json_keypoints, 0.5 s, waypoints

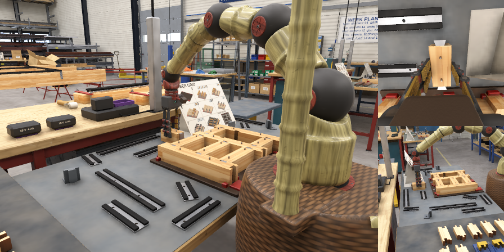R 784 -61 54, 0 0 -100, 23 -97 0, 49. Base. Camera -278 592 436, 78 -56 -27, -58 -82 0
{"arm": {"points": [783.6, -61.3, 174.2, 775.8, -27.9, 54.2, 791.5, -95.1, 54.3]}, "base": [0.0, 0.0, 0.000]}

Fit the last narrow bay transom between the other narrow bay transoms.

{"arm": {"points": [767.9, -66.3, 280.6, 769.0, -38.1, 160.6, 763.5, -95.0, 160.8]}, "base": [0.1, 0.1, 0.000]}
